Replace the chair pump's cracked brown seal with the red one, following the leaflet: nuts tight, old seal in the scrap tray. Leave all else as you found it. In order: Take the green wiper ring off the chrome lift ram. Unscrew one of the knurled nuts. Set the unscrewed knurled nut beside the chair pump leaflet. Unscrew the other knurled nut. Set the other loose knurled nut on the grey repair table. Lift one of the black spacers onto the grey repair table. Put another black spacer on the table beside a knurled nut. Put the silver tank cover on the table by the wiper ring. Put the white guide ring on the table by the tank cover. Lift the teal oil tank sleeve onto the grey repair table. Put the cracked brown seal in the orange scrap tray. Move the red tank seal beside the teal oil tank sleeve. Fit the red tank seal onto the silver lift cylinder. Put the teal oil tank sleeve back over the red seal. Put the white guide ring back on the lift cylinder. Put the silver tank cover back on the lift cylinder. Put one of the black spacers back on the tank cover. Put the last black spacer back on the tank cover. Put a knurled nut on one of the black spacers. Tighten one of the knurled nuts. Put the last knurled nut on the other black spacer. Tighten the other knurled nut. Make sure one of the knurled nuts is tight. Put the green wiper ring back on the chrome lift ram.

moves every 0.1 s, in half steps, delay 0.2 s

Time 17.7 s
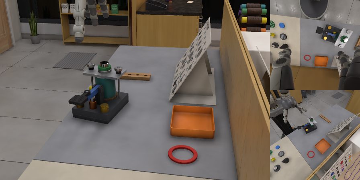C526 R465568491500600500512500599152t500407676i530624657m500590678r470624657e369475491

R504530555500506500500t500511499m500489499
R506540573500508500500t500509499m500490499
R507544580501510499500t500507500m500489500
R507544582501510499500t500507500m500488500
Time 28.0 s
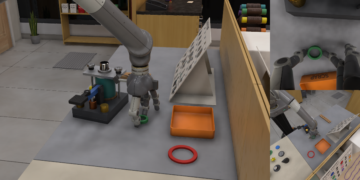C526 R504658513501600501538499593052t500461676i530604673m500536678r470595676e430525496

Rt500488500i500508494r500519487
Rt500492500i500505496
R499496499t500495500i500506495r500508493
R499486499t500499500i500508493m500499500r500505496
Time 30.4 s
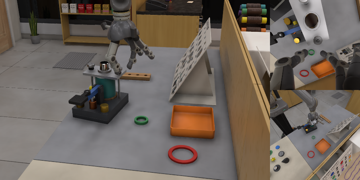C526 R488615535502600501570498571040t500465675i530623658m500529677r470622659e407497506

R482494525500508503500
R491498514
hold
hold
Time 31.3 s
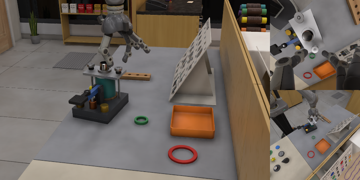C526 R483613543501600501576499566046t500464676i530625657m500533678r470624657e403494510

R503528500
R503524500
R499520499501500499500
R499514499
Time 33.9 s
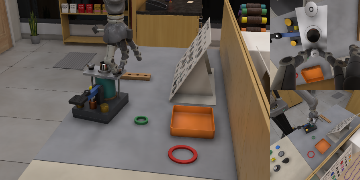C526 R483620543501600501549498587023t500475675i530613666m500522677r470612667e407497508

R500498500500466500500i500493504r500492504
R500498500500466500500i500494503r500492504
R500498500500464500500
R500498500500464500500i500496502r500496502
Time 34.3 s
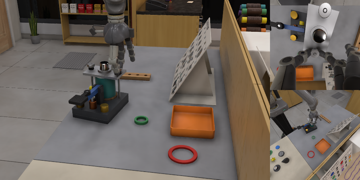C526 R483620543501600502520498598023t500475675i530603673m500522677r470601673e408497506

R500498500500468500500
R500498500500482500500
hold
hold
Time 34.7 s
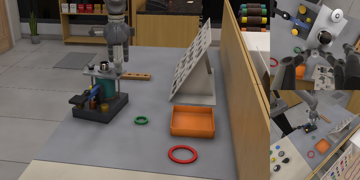C526 R483620543500600502494498600023t500475675i530597675m500522677r470595676e409498504

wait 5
Rt500510497i500499500m500486495
R500496500t500499500i500501500m500499500
Rt500498500i500501500m500501500
Rt500498500m500502500
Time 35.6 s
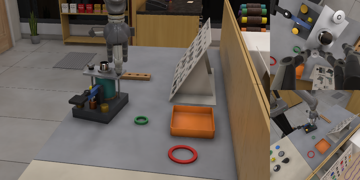C526 R483620543500600502492498600024t500475676i530596676m500522678r470595676e409498504

Rt500497500i500499500m500503500
Rt500493500i500507496m500508500r500509496
Rt500492500i500515491m500508500r500517491
Ri500520487r500517490
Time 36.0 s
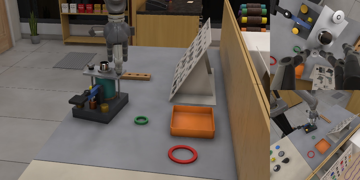C526 R483620543500600502492498600031t500472676i530597676m500525678r470595676e409498504

Ri500516489m500503500r500515490
Ri500513490r500514490
R499492499m500501500r500511492
R499478499i500505496
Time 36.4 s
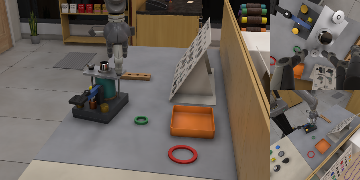C526 R483620543500600502492498600045t500465676i530618663m500533678r470616665e409498504

R500468500500504500500r500503497
R500466500500510500500i500501499
R500472500500518500500r500502498
R497484500500528500500r500504496
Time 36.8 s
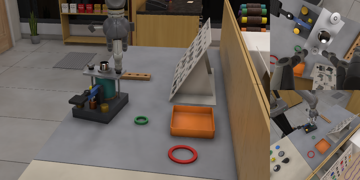C526 R483615543501600502494498600046t500464676i530625657m500533678r470622659e407496503

R500492500500532500500i500503497
R500494500501532501500
R500492500501532501500
R500492500500532500500
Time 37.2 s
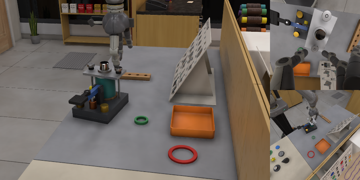C526 R483611543501600502515498599046t500464676i530622660m500533678r470622660e404494505

R500494500499530501500
R500500500499530501500
R500504500500532500500
R500504500500532500500
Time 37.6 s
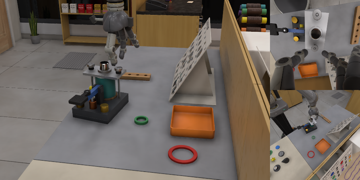C526 R483610543501600502539498592046t500464676i530622659m500533678r470622660e403494506

R500504500500530500500
R500508500500530500500
R500508500500528500500
R499504499500524500500
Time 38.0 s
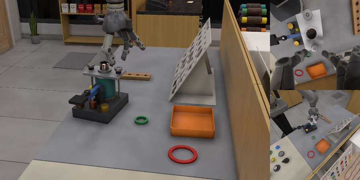C526 R483611543501600501561498579046t500464676i530622659m500533678r470622660e403494508

R499502499500520500500
R500502500500514500500
R500502500500508500500
hold
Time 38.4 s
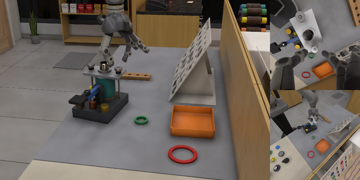C526 R483612543501600501574498567046t500464676i530622659m500533678r470622660e403494510

hold
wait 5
R500502500
hold
hold
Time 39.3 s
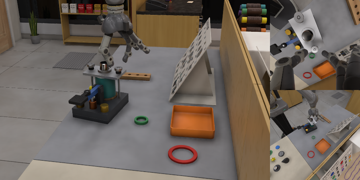C526 R483612543501600501575498566046t500464676i530622659m500533678r470622660e403494510

hold
R500512500500502500500
R499526501
R499530501
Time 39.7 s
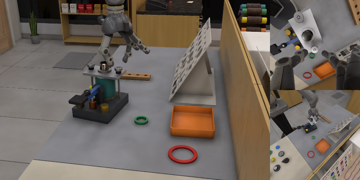C526 R483613543501600501575498566046t500464676i530622659m500533678r470622660e403494510

R500524500
R500518500
R500512500
R500506500
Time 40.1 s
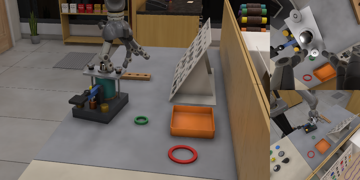C526 R483619543501600501576499565046t500464676i530622659m500533678r470622660e405496511

hold
hold
Rt500504500i500502498m500496500r500503497
Rt500505500m500495500
Rt500505500m500495500
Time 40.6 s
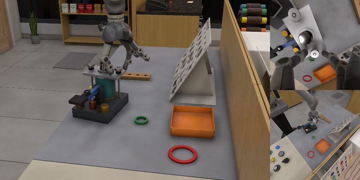C526 R483620543501600501576498565045t500464676i530622659m500533678r470622660e406497511

Rt500505500i500503497m500495500
Rt500505500m500495500
Rt500505500m500495500
Rt500505500m500495500
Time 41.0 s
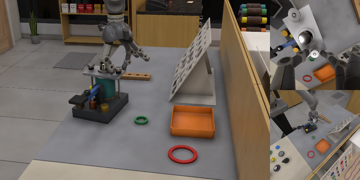C526 R483620543501600501576498565035t500470676i530621660m500528678r470621660e406497511

Rt500502500m500495500
Rm500499500
Rt500508497i500502498m500489496r500502498
Rt500515494i500499501m500479491r500498501
Rt500520492i500495504m500472487r500495504
R500498500501498499500t500519493i500493505m500473488r500494505
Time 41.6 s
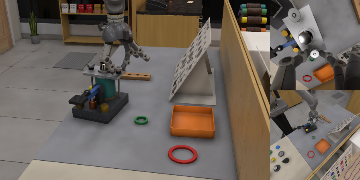C526 R483620543501600501576498565025t500474676i530620661m500522678r470621661e406497511

R500498500501486499500i500492506r500495504
R500498500500472500500i500492505r500496502
R500498500500466500500i500492505r500497502
R500498500499464499500
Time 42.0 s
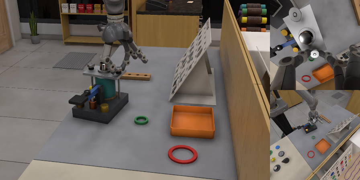C526 R483620543502600502573498569023t500475675i530613667m500521677r470612667e406497510

R500498500499466499500i500493504r500501499
R500498500500466500500
R500498500500466500500
R501498501500466500500i500496502
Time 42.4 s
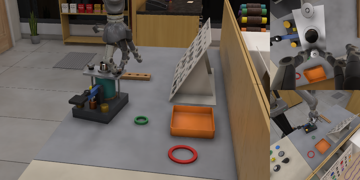C526 R483620543502600501555498584023t500475675i530605671m500521677r470606672e407497508

R500498500500466500500
R500498500500466500500
R501498501500466500500i500498501
R501498501500466500500
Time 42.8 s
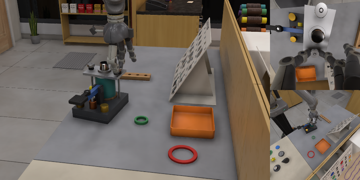C526 R483620543501600502527498596023t500475675i530599675m500521677r470602674e408497506

R500498500500466500500
R500498500500468500500
R501498501500480500500
hold
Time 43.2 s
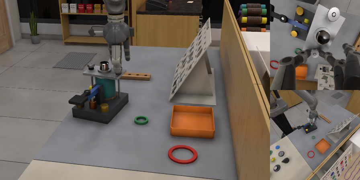C526 R483620543501600502501498600023t500475675i530598675m500521677r470602674e408498504

hold
Rt500514495i500499500m500479492r500504497
Rt500505499m500493498r500502499
Rt500499500i500501500m500501500r500501500
Rt500498500i500501500m500502500
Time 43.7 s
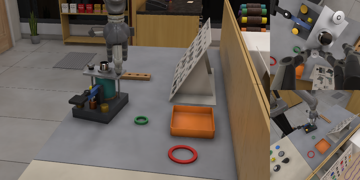C526 R483620543500600502492498600023t500475675i530596676m500521677r470602674e409498503

Rt500497500m500503500
R500500500t500496500m500504500r500499500
Rt500487500i500513492m500512500r500511493
Rt500480500i500520487m500520500r500514491
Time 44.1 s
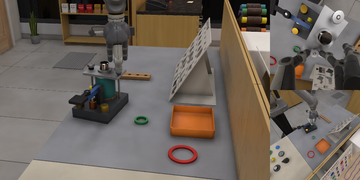C526 R483620543500600502492498600029t500472676i530598676m500524678r470602674e409498503

Rt500475500i500520487m500526500r500513491
Rt500478500i500514489m500524500r500507494
Ri500508493r500505496
Ri500504496r500506496
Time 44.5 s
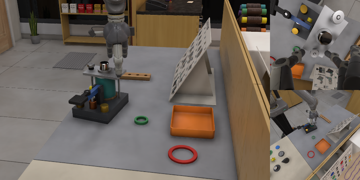C526 R483620543500600502492498600073t500451676i530618663m500547678r470614666e409498503

Ri500505496
Rt500498500r500506495
Ri500505496r500507494
R501500504500508500500
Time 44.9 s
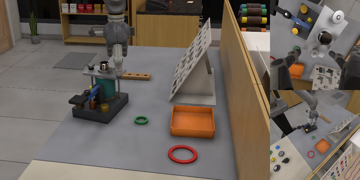C526 R483620543500600502492498600094t500440676i530621660m500558678r470619662e409498503

R504500510500518500500
R504498513500524500500
R506498513500528500500i500502498
R506498513500530500500
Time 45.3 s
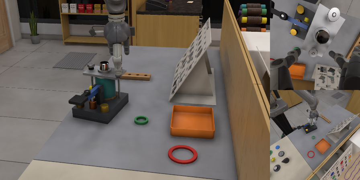C526 R484620544501600502501498600095t500440676i530623659m500558678r470624658e409498504

R505500514500530500500
R506500513500528500500
R505498514500524500500i500503497
R504498510500520500500
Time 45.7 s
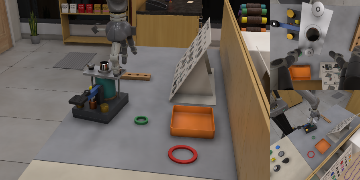C526 R485620547501600502522498598095t500440676i530623659m500558678r470624658e409499508

R504500507500516500500
R504500510
R509500513500502500500
R525500510
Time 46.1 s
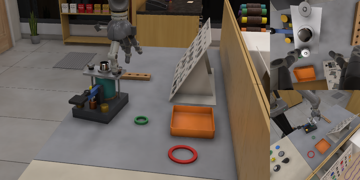C526 R486620550501600502538498592095t500440676i530622659m500558678r470624658e410500510

R539498508
R540500518t500504500
R529500533t500505500
R508500541t500506500
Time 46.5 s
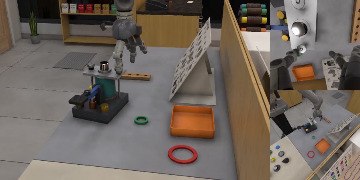C526 R492620552501600501539499592100t500435676i530622659m500558678r470624658e413503512

R486498545t500507500
R465498539
R448500528t500503500
R446500506t500498500
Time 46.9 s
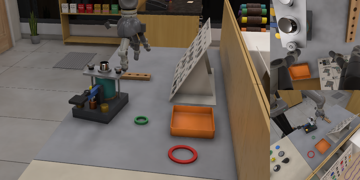C526 R495619559502600501537498593093t500442676i530622659m500558678r470624658e415507516

R457500482t500496500
R475500466t500495500
R489500458t500494500
R512500457t500493500
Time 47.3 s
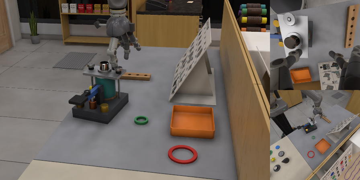C526 R484619560501600502538498593090t500445676i530622659m500558678r470624658e410502516

R533500459t500493500
R549500474t500496500
R550500495
R540498518t500503500
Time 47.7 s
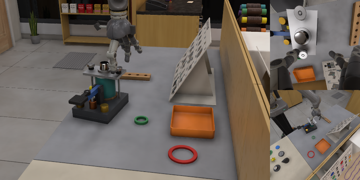C526 R487619552501600502539498592100t500435676i530622659m500558678r470624658e410500512

R527498533t500504500
R508500539t500505500
R488500543t500506500
R467500541t500507500
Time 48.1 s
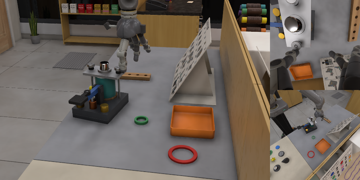C526 R495619555501600501538498592101t500434675i530622659m500558678r470624658e415506513

R446500530t500505500
R439502510
R453500483t500496500
R475500466t500495500
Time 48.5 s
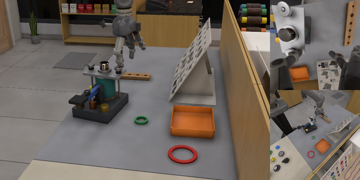C526 R488619562501600501537498593090t500445675i530622659m500558678r470624658e413505517

R491500457t500494500
R511500455
R533498459t500494500
R548500476t500496500
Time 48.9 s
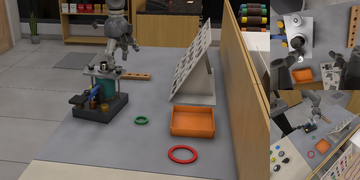C526 R483619556501600502539498592093t500442676i530622659m500558678r470624658e408500513

R550500495t500500501
R540500518t500503501
R528498531t500504501
R508500539t500505500
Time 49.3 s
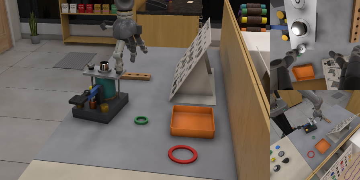C526 R491619551501600502539498592101t500434676i530622659m500558678r470624658e413503511

R489500545t500507500
R465500539t500507500
R446500530t500505500
R440502508
